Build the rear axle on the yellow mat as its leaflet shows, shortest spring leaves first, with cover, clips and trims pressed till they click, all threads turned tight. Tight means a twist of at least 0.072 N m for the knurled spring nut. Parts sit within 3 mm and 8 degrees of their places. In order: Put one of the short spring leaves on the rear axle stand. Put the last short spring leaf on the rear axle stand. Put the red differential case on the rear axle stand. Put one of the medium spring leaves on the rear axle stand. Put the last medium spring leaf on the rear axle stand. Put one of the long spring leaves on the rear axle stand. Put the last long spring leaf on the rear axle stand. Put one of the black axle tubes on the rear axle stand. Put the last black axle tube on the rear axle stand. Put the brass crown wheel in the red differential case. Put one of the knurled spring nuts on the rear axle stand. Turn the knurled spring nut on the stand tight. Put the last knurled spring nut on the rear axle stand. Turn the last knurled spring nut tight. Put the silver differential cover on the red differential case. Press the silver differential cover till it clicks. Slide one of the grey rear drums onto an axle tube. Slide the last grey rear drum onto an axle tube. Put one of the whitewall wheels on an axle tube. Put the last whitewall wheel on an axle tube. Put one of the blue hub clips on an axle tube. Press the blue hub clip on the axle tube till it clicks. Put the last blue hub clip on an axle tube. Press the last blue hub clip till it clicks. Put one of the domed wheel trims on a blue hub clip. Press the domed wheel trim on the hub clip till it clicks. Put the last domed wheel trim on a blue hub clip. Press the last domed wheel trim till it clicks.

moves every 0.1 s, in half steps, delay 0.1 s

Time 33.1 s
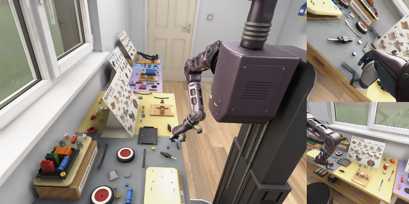C529 R539677447500600500400500494014t515521590i515558591m506537562r492533555l482533550e557581491

R500520500
hold
R501500498
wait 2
R498500499
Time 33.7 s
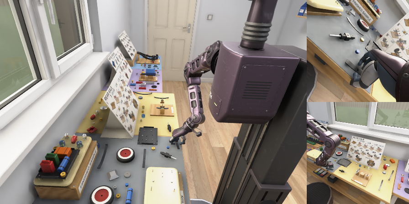C529 R539680447500600500400500494014t515521590i515558591m506537562r492533555l482533550e557583490

R498502499
hold
Rt500505500i500495500
hold
Ri500495500
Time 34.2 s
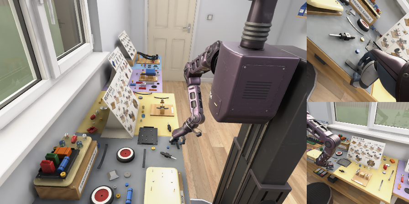C529 R539680448500600500400500494011t515523590i514555591m506537562r492533555l482533550e557583490

Ri501495500
Rt500501500i501495500
Rt500502500i501495500
Rt500503500i500495500
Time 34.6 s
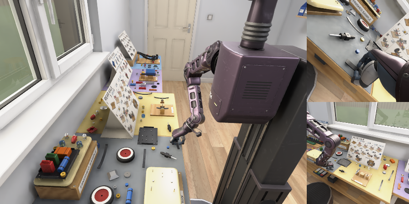C529 R539680448500600500400500494004t515526590i516549592m506537562r492533555l482533550e557583490

Rt500503500i500495500
Rt500499499i500499499
R501502498t500501499i500498498m500500498r500501499l500500499
Rr500500498l500500498
Rt500503499i500497499m500500497
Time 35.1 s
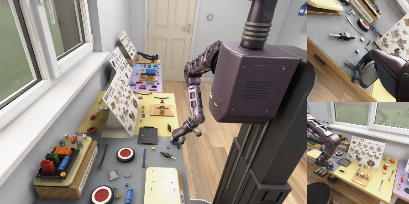C529 R539680447500600500400500494003t514527590i515547591m506537561r492534554l482533549e557583490

Rr500500498l500500498
Rm500500498
Rm500500498r500501498
hold
R498496499
R499488497
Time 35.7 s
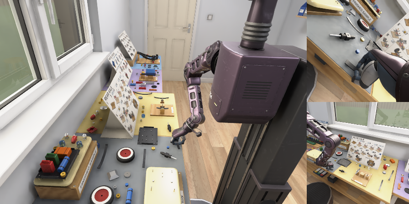C529 R539680447500600500400500494003t514527590i515547592m506537557r492534551l482533547e557583490

R499482497
R499478497
R498474499
R498470499
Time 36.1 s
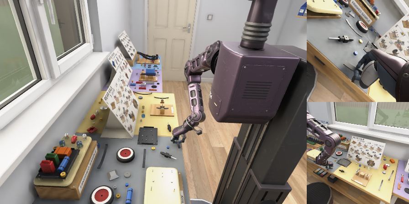C529 R539675447500600500400500494003t514527590i515547592m506537557r492534551l482533547e558580492

R499466497
R499466497
R501478498
hold
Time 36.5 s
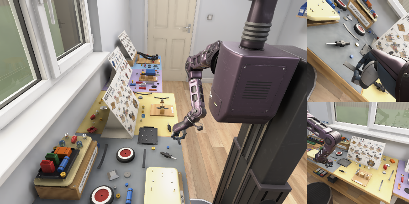C529 R539669447500600500400500494003t514527590i515547592m506537557r492534551l482533547e559575494

R499498497
hold
R496498500
R484488512500508500500
R467476529497516501500
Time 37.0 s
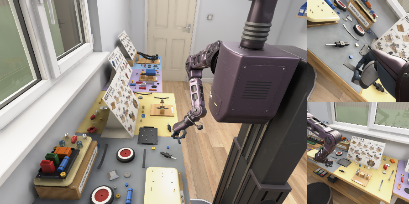C529 R539669448500600500400500495003t514527590i515547592m506537557r492534551l482533547e559574495

R451464553495528502500
R438454571494538504500
R439450584494546504500
R445452594496550505500
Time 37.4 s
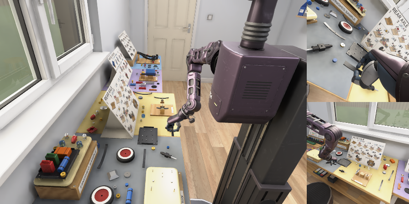C529 R528661460498600497402499517003t514527590i515547592m506537557r492534551l482533547e561562499

R454456604495554507500
R464460611494558508500
R472466614494560508500
R478472619494562508500
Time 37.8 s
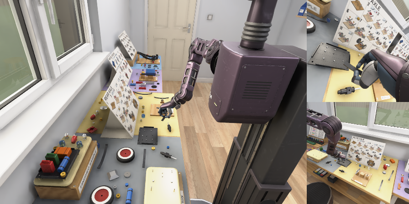C529 R519652483491599494417496555003t514527590i515547592m506537557r492534551l482533547e565551501

R483480617494562508500
R487486619497564507500
R492494621497564507500
R495502620495562507500
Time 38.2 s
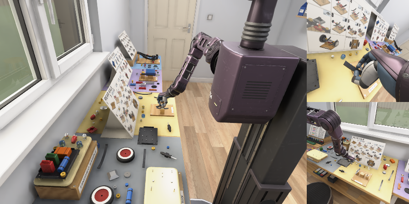C529 R515648509483598495451496587003t514527590i515547592m506537557r492534551l482533547e566548501

R500510620494560504500
R507516619496556500500
R514522611495546496500
R518526598495536491500
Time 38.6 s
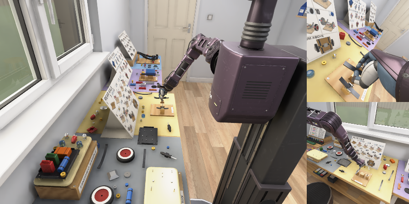C529 R516650535479598498491500600003t514527590i515547592m506537557r492534551l482533547e563553501

R519522572497524492500
R517516547499514493500
R510508522500506496500e482516496
hold
